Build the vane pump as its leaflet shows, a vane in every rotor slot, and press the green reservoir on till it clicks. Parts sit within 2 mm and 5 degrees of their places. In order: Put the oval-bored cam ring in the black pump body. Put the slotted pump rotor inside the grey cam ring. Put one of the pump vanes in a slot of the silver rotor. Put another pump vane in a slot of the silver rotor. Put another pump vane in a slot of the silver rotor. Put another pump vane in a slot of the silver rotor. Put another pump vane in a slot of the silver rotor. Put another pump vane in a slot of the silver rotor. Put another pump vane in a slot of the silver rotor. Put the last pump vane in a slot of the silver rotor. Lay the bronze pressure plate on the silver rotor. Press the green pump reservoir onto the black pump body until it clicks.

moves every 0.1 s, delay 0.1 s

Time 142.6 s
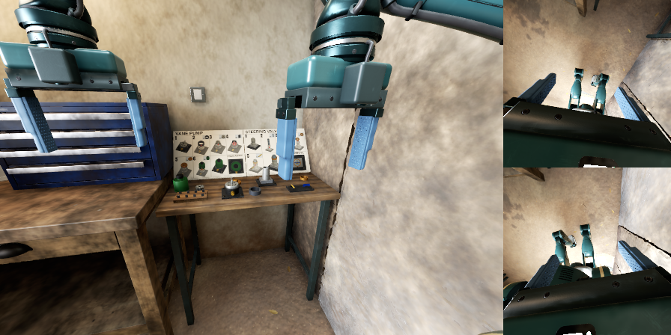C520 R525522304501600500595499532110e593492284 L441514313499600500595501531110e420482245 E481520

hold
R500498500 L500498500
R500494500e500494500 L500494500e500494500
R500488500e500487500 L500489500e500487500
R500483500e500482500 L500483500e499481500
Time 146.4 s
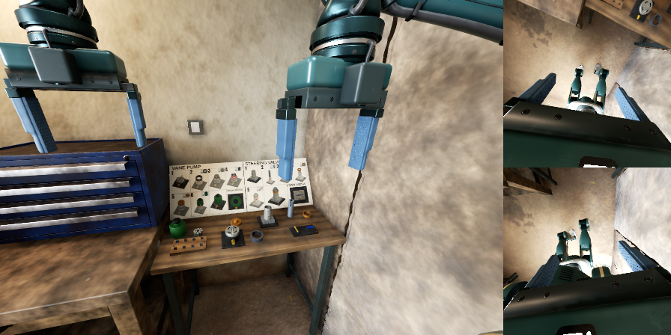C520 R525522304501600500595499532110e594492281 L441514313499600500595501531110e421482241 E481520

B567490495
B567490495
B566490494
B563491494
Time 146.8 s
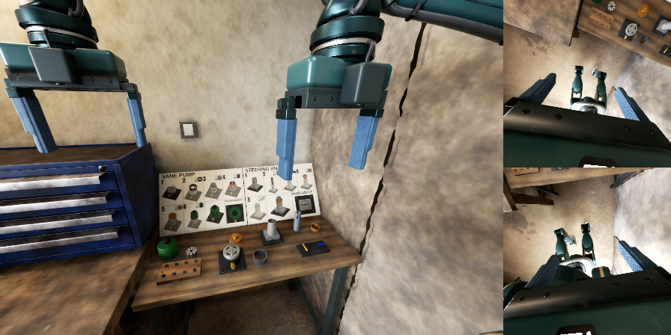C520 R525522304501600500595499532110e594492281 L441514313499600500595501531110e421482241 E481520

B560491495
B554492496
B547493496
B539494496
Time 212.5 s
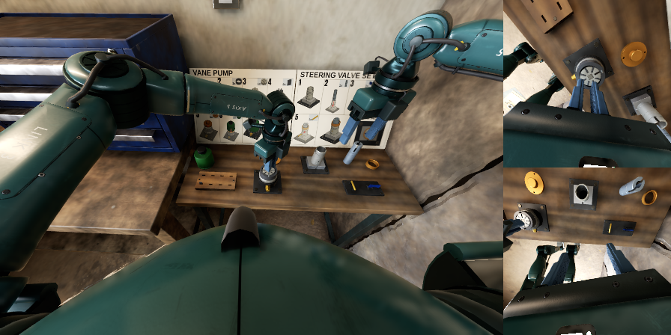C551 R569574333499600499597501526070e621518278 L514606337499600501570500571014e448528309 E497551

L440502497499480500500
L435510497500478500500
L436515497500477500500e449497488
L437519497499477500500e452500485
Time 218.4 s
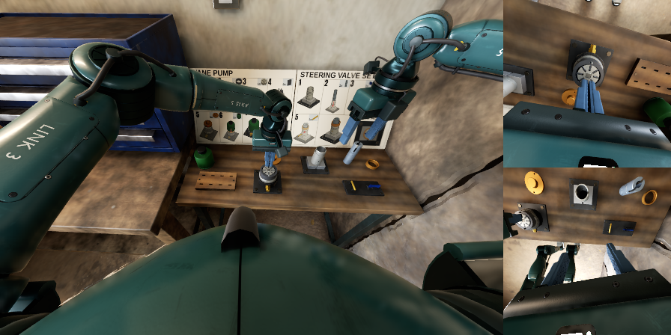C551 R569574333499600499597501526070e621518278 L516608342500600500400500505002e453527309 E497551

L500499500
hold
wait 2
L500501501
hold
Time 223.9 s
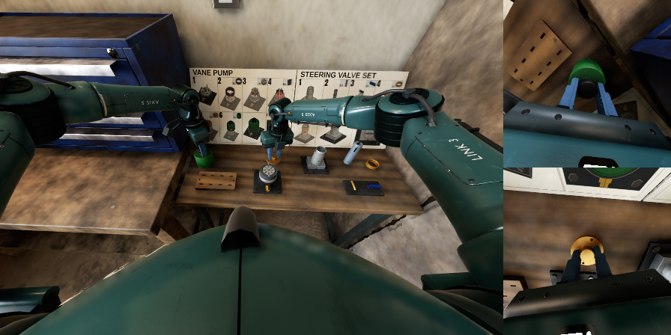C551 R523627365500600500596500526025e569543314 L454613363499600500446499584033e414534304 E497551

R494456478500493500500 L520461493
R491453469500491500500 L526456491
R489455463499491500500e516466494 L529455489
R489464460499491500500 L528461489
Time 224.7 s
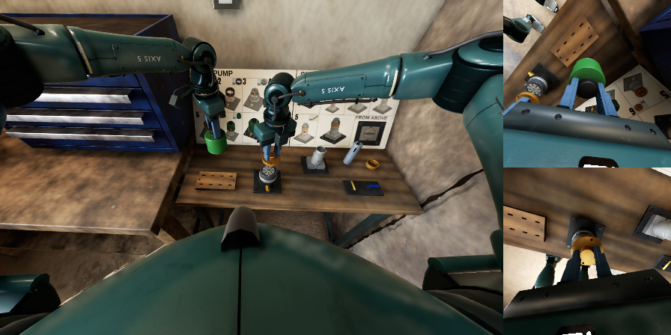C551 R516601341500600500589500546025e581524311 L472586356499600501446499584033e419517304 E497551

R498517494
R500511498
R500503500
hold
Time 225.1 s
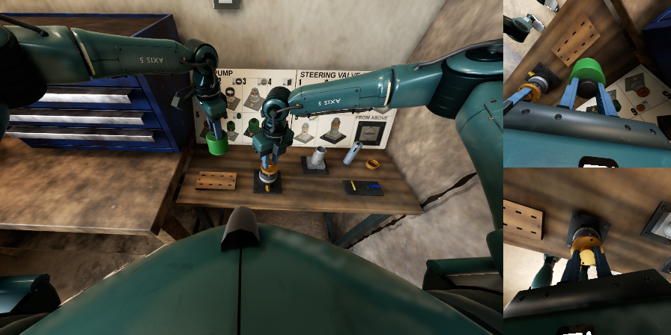C551 R515607338500600500588500548025e581526311 L472587356499600500446499584033e420518304 E497551

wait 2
R499501500500499500500
R499502500
R499504500
R499504500
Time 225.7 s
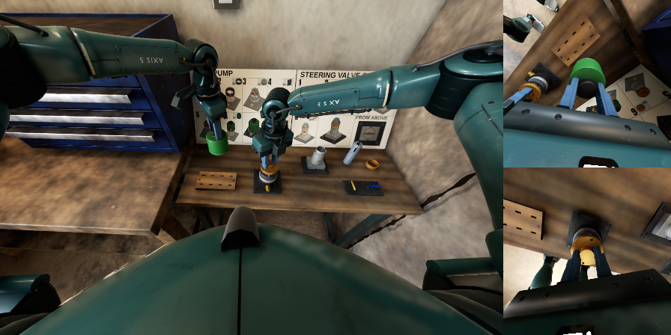C551 R515608338500600500588500548025e581527311 L472587356499600500446499584033e420518304 E497551

R500505500
R500505500
R500505499
R500504500
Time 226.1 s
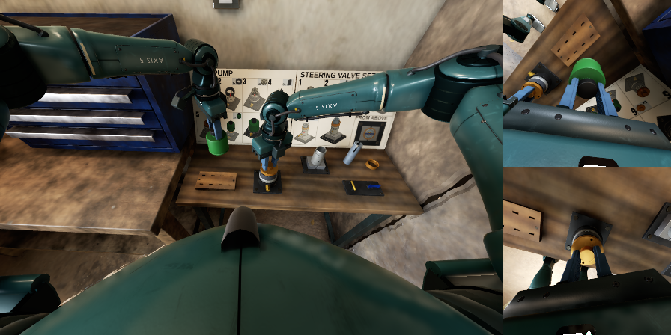C551 R515610339500600500587500548025e580528311 L472587356499600500446499584033e420518304 E497551

hold
R500499500
hold
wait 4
R500500500500500500513
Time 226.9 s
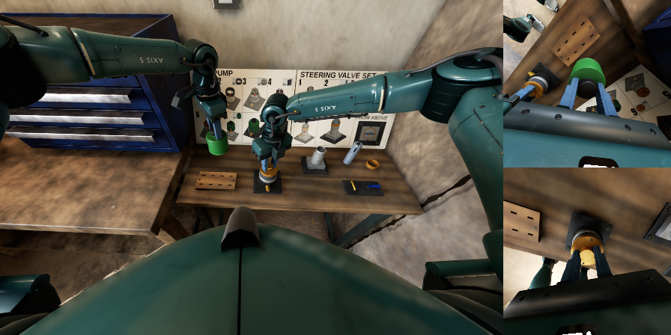C551 R515611338500600500587500548025e580529311 L472587356499600500446499584033e420518304 E497551

hold
hold
hold
hold
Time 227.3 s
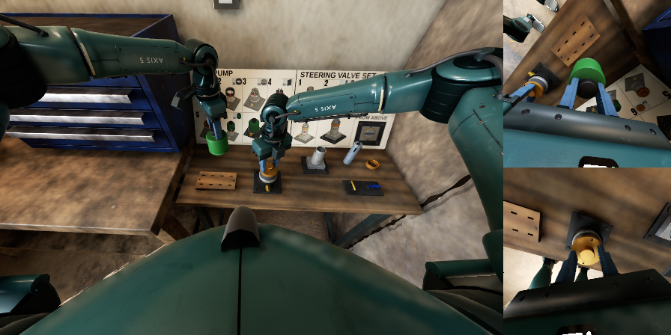C551 R515611339500600500587500548038e580529312 L472587356499600501446499584033e420518304 E497551

R500494499
R501487499
R509481499500502500500 L506498497
R521479498500505500500 L515496494
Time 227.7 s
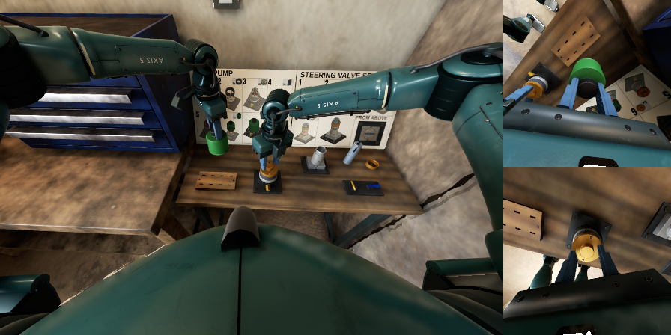C551 R515607338500600500588500548038e581527311 L472587356499600500446499584033e420518304 E497551

R535477497500508500500 L528494490
R546475495499511500500 L539492486
R553474494499513500500 L546492482
R556475494500514500500e544488468 L550492480
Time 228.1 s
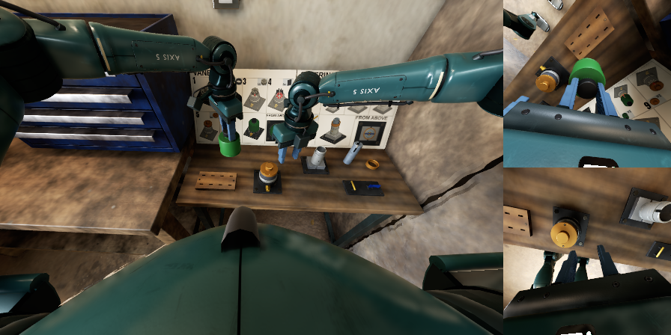C551 R531597337500600500593500536038e594522305 L486584351499600501446499584033e426516305 E497551

R557478494500515500500 L552495480
R558480493499515499500 L552498480499500499500
R554487494499512499500 L545503483
R548493495500510500500 L536509487
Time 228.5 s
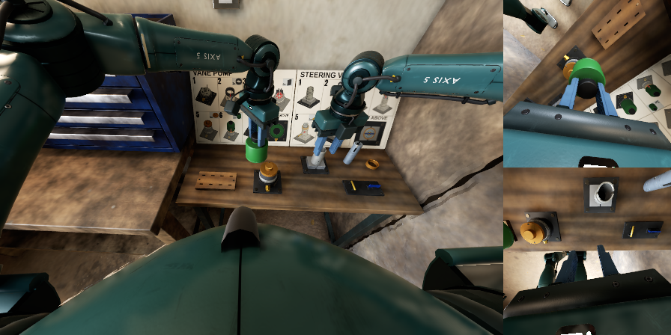C551 R556588335500600500599500515038e612519290 L507583342499600500446500584033e440515307 E497551

R535501497500508500500 L522513492
R520508498499505499500 L510514496
R508508500 L502510499
R502504500
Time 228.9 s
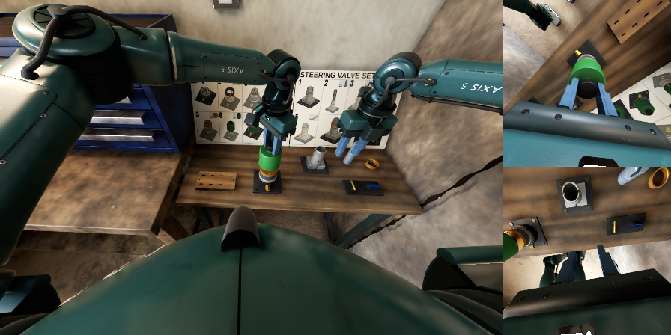C551 R569589333500600499600500505038e621522280 L516588339499600500446500584033e449518308 E497551

hold
R500500500
hold
L501505500500499500500
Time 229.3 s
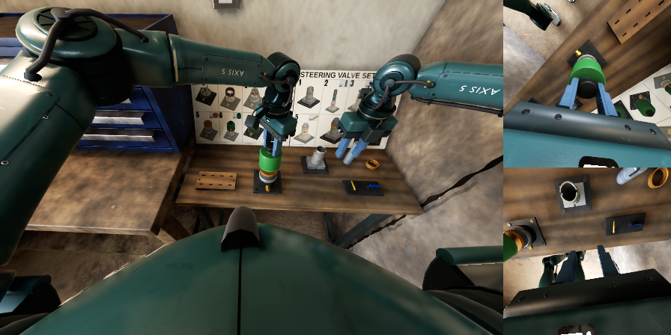C551 R569589333500600499600500505038e621523280 L516589339500600500446500584033e449519308 E497551

L501513500
L501519499501500500500
L500520500e503506501
L500519500
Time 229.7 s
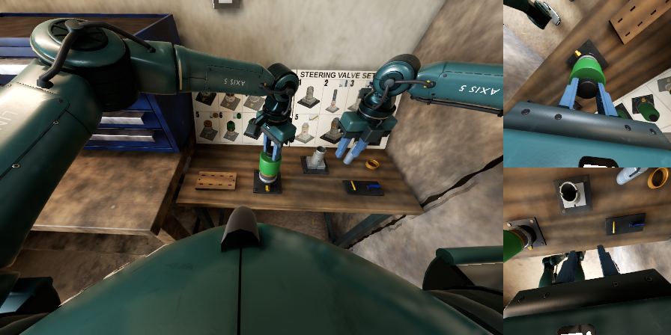C551 R569589333500600499600500505038e621523280 L516595339500600501446499584033e450521308 E497551

L500516500
L500511500
hold
hold
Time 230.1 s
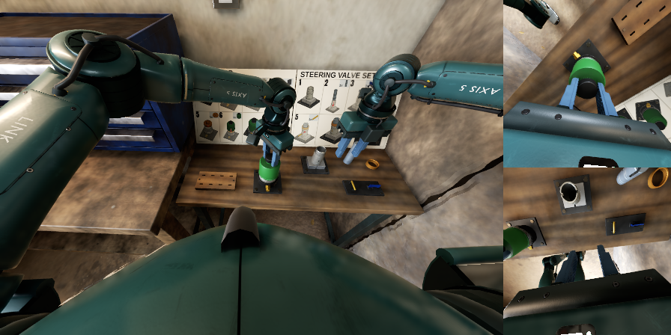C551 R569589333500600499600500505038e621523280 L516601339500600501446499584033e451524309 E497551

hold
L499500499
L499501499499500501500
L499503500
L500505500
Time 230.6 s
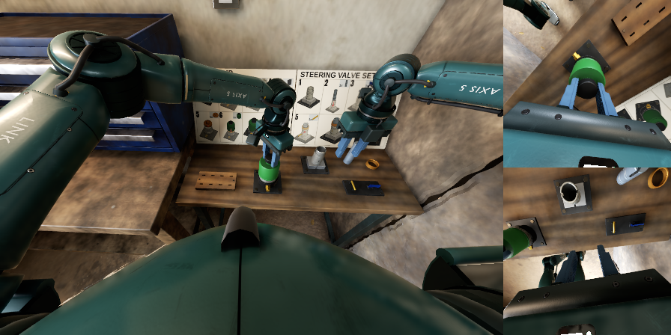C551 R569589333500600499600500505038e621523280 L516601339499600500446499584033e451524309 E497551

L500505500
L500505499
L500506499
L500506500
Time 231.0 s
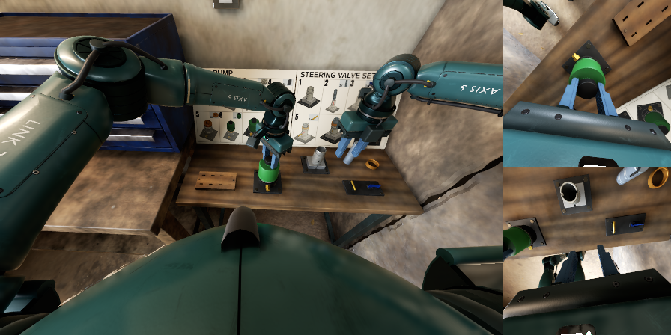C551 R569589333500600499600500505038e621523280 L516603339499600500446499584033e451525309 E497551

L500505500
L500505500
L500507500
L500509500
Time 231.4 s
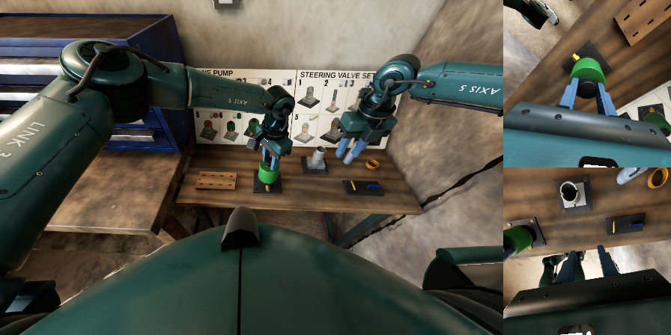C551 R569589334500600499600500505038e621523280 L516605339499600500446499584033e452526309 E497551

L500512500
L500514500
L500516500
L500518500
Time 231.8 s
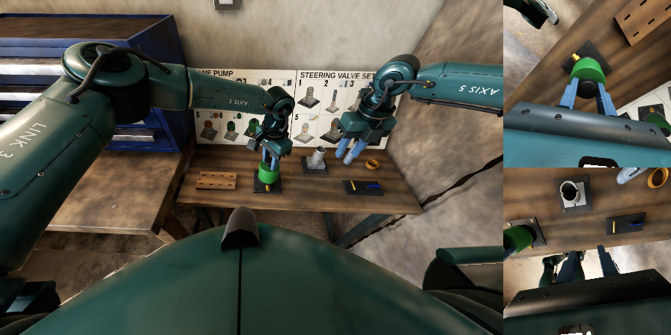C551 R569589334501600500600499505038e621523281 L516605340499600500446499584033e452527310 E497551

L500501501
hold
hold
R500499500 L500501501500500500500
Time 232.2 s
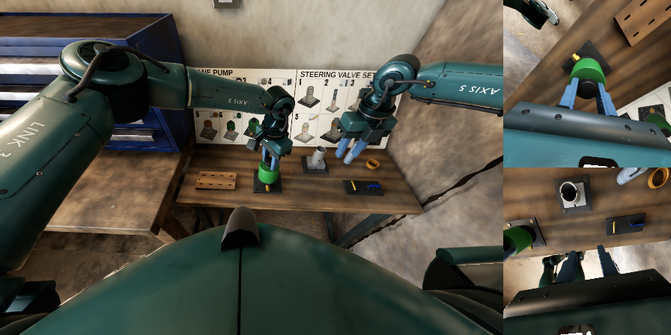C551 R569589333500600499600500505038e621523280 L516605339499600500446499584033e451526309 E497551

hold
hold
L500499500
L500497500
L500496500
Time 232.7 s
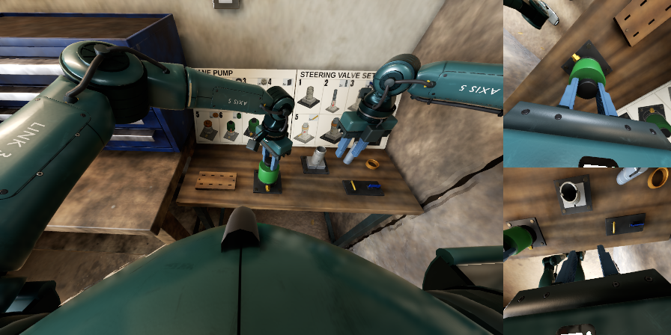C551 R569589333500600499600500505038e621523280 L516605339499600500446499584033e451527309 E497551

hold
hold
L500499500
hold
hold
hold
L500500500
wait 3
L500500500500500500513
hold
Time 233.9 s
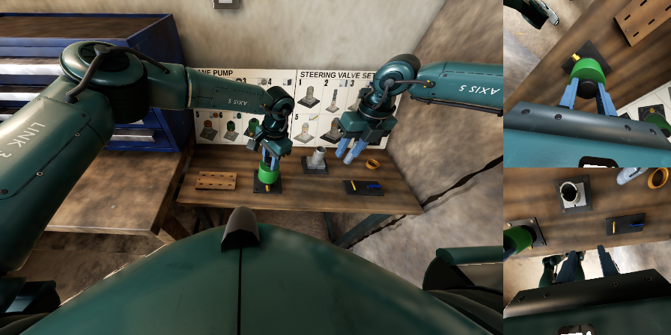C551 R569589333500600499600500505038e621523280 L516605339499600500446499584033e451527309 E497551

hold
hold
L500498500
L500487500
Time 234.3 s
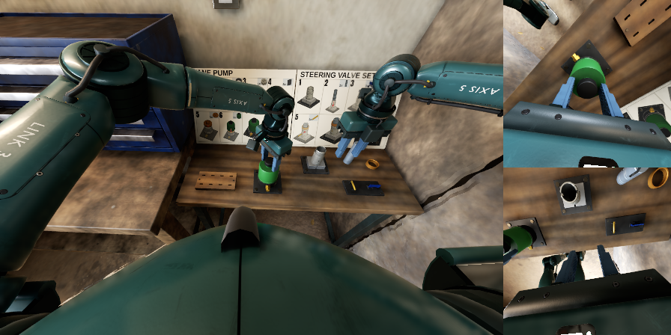C551 R569589333500600499600500505038e621523280 L516605339499600500446499584046e451527309 E497551

L499476499
L494471494
L488470487
L481469479
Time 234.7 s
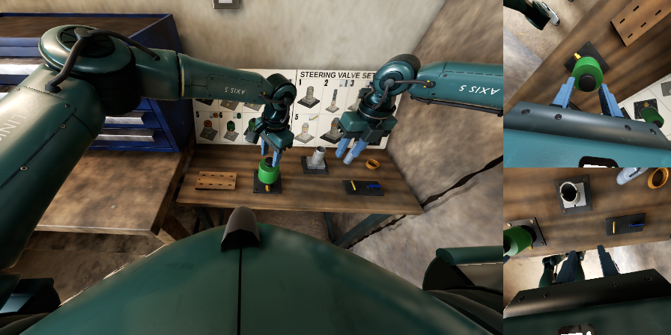C551 R569589333500600499600500505038e621523280 L515597338499600500446499584046e449521308 E497551

L478470475499500501500
L481477479
L487486486
L494494493
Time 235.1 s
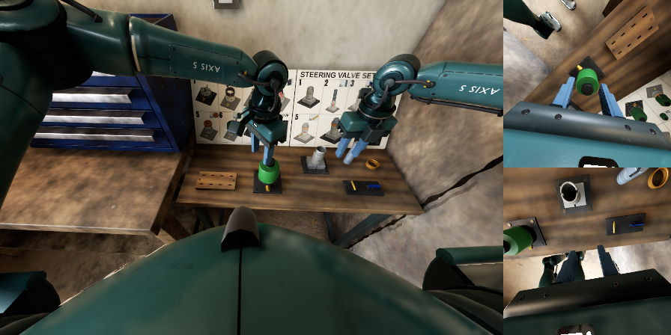C551 R569589333500600499600500505038e621523280 L507585329498600500446499584046e438512306 E497551

hold
hold
hold
hold
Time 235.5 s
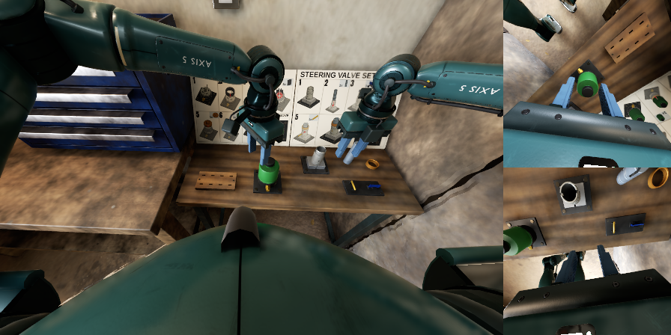C551 R569589333500600499600500505038e621523280 L505583327498600500446499584046e436510305 E497551

hold
hold
hold
hold
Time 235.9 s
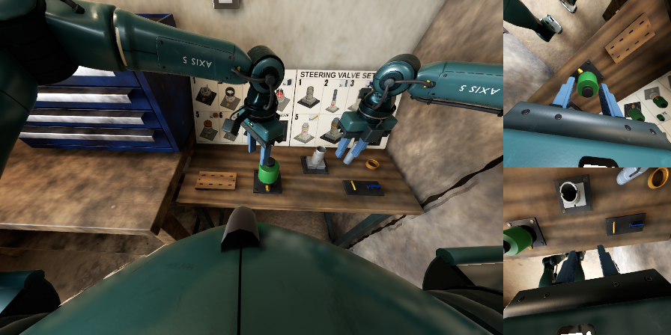C551 R569589333500600499600500505038e621523280 L505583327498600500446499584046e436510305 E497551

hold
hold
hold
hold
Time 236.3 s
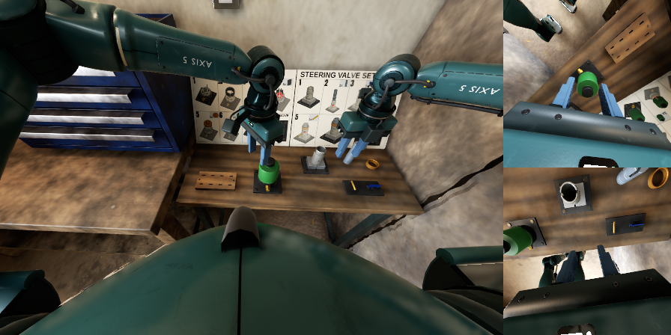C551 R569589333500600499600500505038e621523280 L505583327498600499446499584046e436510305 E497551

done
